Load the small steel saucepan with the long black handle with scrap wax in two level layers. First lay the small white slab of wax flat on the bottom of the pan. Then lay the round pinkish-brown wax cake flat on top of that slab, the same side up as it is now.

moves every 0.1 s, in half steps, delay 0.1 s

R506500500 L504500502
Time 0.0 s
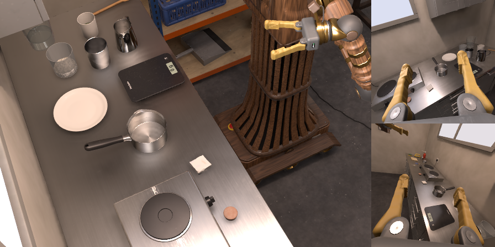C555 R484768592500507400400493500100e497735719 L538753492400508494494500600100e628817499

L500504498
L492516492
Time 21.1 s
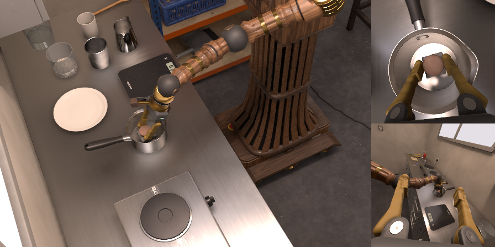C555 R484767593500507400400493500100e497735719 L437853487454586478457500591053e523806550

L512488492498496502500
hold
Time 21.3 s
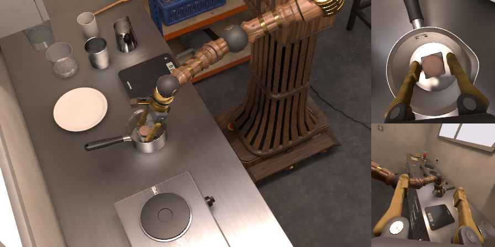C555 R484767593500507400400493500100e497735719 L437854487454586478457500590059e523806550

hold
L514480494
L516468498498498502500
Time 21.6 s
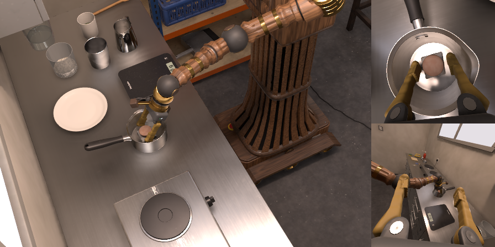C555 R484767593500507400400493500100e497735719 L437854487454586478457500590059e523806551

L520446502e498488468
L524420506500500500500e502488468
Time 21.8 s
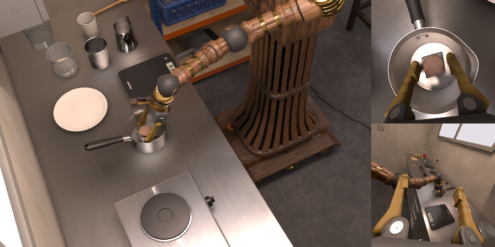C555 R484767592500507400400493500100e497735719 L437852487454586478457500590059e523806552

L534400494500500500508e500482464
L548392474
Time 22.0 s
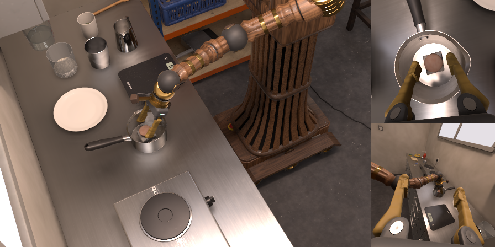C555 R484767593500507400400493500100e497735719 L439845488454586478457500590059e523807552

L562400451498500504529
L571418435498500504500
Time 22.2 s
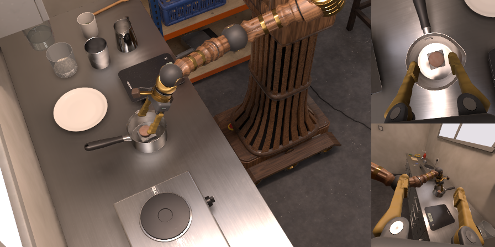C555 R484767593500507400400493500100e497735719 L443836485453586478457500590070e522806551

L573440429498500504523
L567452429498500504500
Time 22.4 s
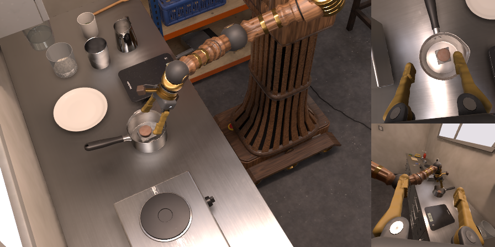C555 R484767593500507400400493500100e497735719 L449829479452585477457500590093e522805549

L556464444
L542476460e502476456
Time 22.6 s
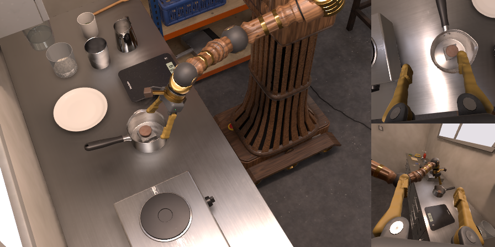C555 R484767592500507400400493500100e497735719 L454825473451584477457500590099e523804546

L526486478e500476466
hold
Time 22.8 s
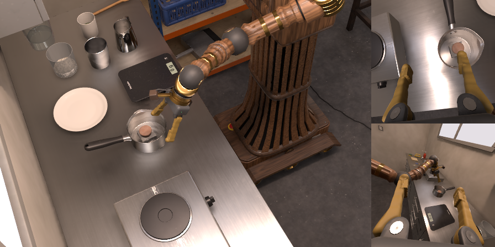C555 R484767592500507400400493500100e497735719 L457824470451584477457500590099e523803545

hold
hold
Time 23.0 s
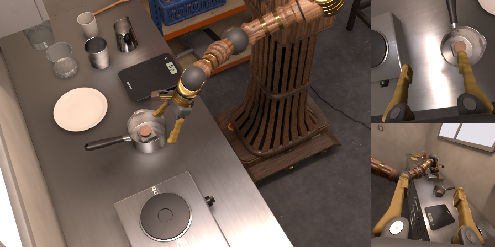C555 R484767593500507400400493500100e497735719 L458823469451584477457500590099e522803545

L506498502
hold
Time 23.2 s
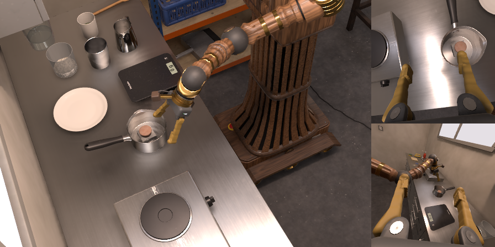C555 R484767593500507400400493500100e497735719 L458823469451584477457500590099e522803545

hold
hold
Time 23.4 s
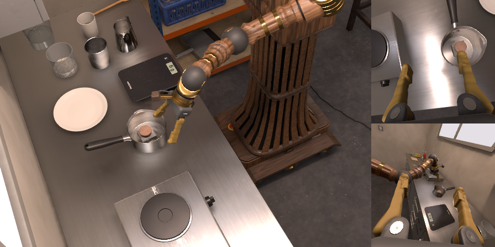C555 R484767593500507400400493500100e497735719 L458823469451584477457500590099e522803545

hold
hold
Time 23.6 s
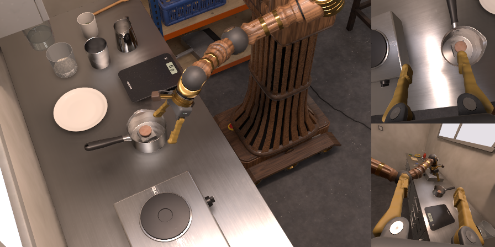C555 R484767593500507400400493500100e497735719 L458823469451584477457500590099e522803545

hold
hold
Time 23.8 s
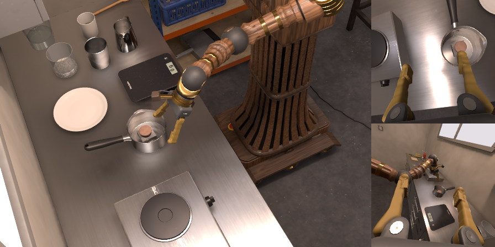C555 R484767593500507400400493500100e497735719 L458823469451584477457500590099e522803545

done
